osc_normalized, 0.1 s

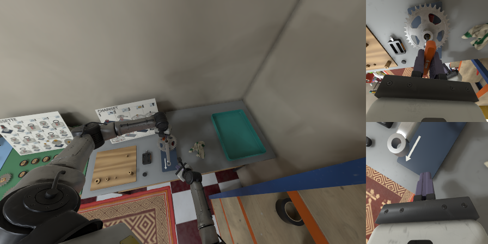R 357 178 67, 8 70 -71, 99 -11 0, 0. L 452 357 209, 0 0 -100, 43 -90 0, 15. Base. Head 35 57. Camera 217 41 949, 44 31 -84, 58 -81 0

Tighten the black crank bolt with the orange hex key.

[0.000, 0.000, 0.000, 0.000, 0.000, 0.000, 1.00, 0.000, 0.000, 0.000, 0.000, 0.000, 0.000, 1.00, 0.000, 0.000, 0.000, 0.000, 0.000]
